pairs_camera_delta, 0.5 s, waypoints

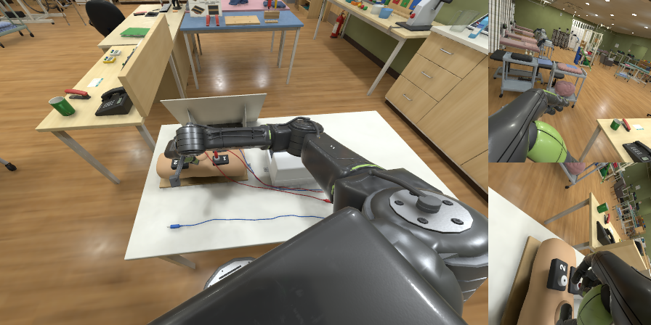R -206 -6 614, 13 28 95, -95 -22 20, 19, tips 17 23 107, 17 70 107, 6 44 74, -10 41 65, -22 39 59. L -545 -41 106, -22 -33 92, 98 -3 22, 96, tips 15 12 123, 21 -106 124, 4 -106 125, -13 -107 122, -28 -104 102. Base. Head -27 53. Camera 648, 0 -60 -80

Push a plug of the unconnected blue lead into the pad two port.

R: position x=-8 y=+105 z=-37 rotation rx=-23.9 ry=+9.3 rz=+28.6 thumb thumb_x=+0 thumb_y=+0 thumb_z=+0 index index_x=+0 index_y=+0 index_z=+0 middle middle_x=+0 middle_y=-1 middle_z=-1 ring ring_x=+0 ring_y=-1 ring_z=+0 little little_x=+1 little_y=+0 little_z=+0 | L: position x=-1 y=+0 z=+0 rotation rx=+0.0 ry=+0.0 rz=+0.0 | base forward=+0 left=+0 turn_left=+0.0
